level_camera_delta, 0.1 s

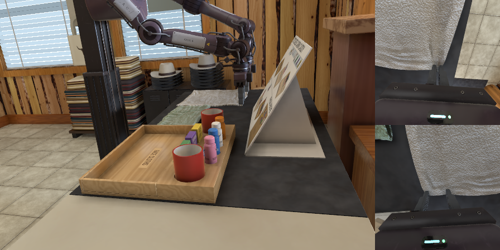R 197 326 1203, 0 100 0, 26 0 97, 42. L 254 326 1396, 0 100 0, 27 -1 96, 5. Base. Camera 341, -3 33 95, 100 9 0

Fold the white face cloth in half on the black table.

R500502501500500499494 L499501499500500500502 B500500500
